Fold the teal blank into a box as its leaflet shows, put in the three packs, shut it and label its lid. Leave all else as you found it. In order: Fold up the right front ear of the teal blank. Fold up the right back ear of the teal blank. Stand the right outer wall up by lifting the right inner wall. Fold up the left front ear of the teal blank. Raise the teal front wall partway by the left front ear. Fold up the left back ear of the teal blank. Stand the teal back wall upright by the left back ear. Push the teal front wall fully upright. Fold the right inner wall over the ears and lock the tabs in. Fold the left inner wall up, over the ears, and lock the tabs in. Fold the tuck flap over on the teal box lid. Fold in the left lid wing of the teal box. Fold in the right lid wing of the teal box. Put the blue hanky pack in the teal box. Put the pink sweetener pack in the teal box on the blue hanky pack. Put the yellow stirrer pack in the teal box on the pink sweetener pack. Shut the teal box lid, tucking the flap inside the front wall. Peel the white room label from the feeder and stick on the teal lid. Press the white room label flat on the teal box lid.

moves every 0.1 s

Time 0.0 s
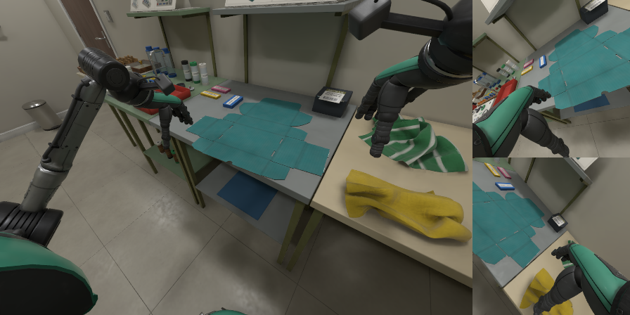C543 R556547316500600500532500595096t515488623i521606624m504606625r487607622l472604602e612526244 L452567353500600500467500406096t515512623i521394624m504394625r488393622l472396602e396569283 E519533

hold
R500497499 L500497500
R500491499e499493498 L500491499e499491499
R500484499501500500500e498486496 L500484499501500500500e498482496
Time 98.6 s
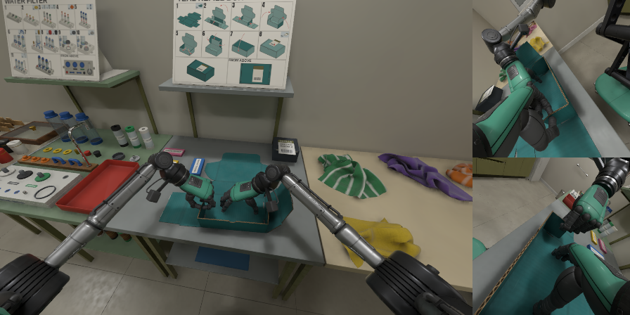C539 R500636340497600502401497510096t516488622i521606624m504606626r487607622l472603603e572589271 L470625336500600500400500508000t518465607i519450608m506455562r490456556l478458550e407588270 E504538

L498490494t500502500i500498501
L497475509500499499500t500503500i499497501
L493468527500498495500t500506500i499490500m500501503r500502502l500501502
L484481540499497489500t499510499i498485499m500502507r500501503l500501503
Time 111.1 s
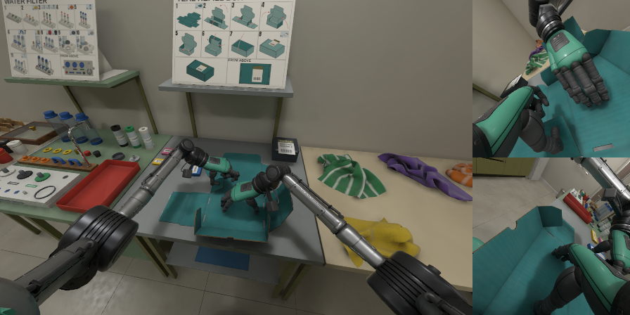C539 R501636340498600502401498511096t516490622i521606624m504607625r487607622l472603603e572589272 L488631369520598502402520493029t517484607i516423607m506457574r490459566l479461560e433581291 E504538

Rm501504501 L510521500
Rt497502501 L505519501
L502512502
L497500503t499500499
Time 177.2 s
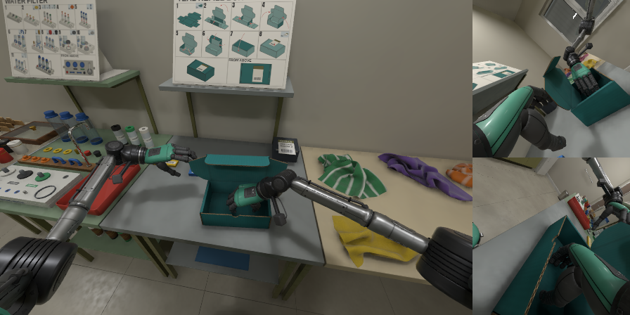C539 R504635339499598522400498503058t513509624i520581624m504583625r487584621l473585609e589575276 L451606365560578519421561498075t515499624i521408625m504408625r487407622l473407608e409583278 E504538

L504501477501499499500e486512472
L509501479503498500500
L511501483506496500500
L511501488509494500500
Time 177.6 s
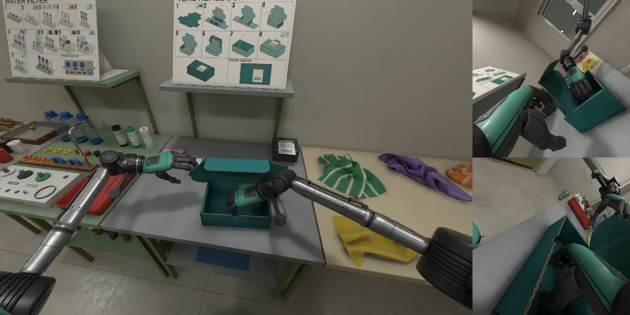C539 R504635339499598522400498503058t513509624i520580624m504583625r487584621l473585609e589575276 L454606356559576527421561498074t515499624i520411625m504408625r487407622l473407608e404588265 E504538

L511501491511492500500i501496500
L512501492511492500500
L512502494511492500500i501495500
L513502496511492500500i502495500
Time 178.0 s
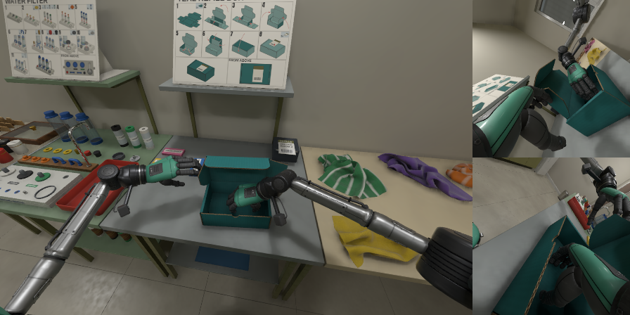C539 R504635339499598522400498503058t513509624i520580624m504583625r487584621l473585609e589575276 L459606353554571546421562498075t515499624i520410625m504408625r487407622l473407608e404594253 E504538

L513502497511492500500i502495500
L513502498511492500500
L512502499510493500500i501495500
L512502501510493500500
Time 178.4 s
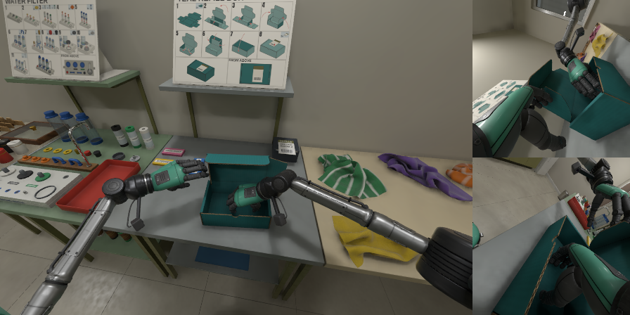C539 R504635339499598522400498503058t513509624i520581624m504583625r487584621l473585609e589575276 L463606352547562562421562498076t515499624i521407626m504408625r487407622l473407608e408598244 E504538

L512502502510493500500
L513502502510492501500
L514502504509493500500i501498499
L516502508508494500500
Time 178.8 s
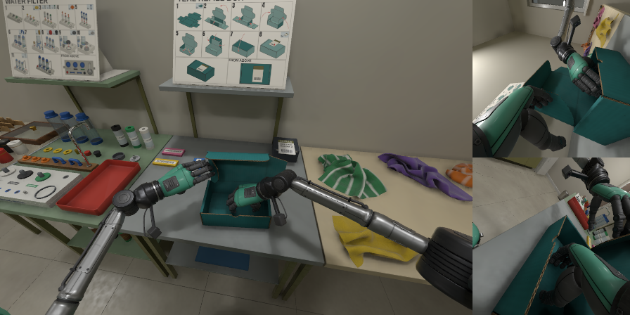C539 R504635340499598522400498503058t512509624i519581624m504583625r487584621l473585609e589575276 L468606353540552575422562498076t515499624i521407626m504408625r487407622l473407608e415602238 E504538

L512502507505496500500i501499499
hold
hold
L500501503i500499500
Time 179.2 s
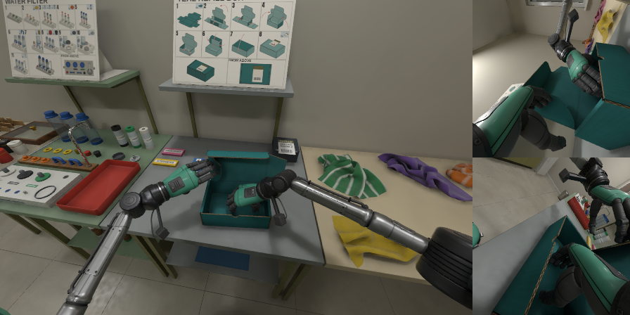C539 R504635339499598522400498503058t513509624i520581624m504583625r487584621l473585609e589575276 L470606354538550578422562498076t515499624i522407625m504408625r487407622l473407608e418603237 E504538

hold
L500501502
Rt503500500i501504501m500502500r500501501l500502500 L493501501495504500500i499499500
Rt503497500i501507501m500506500r500505501 L484501500489508500500
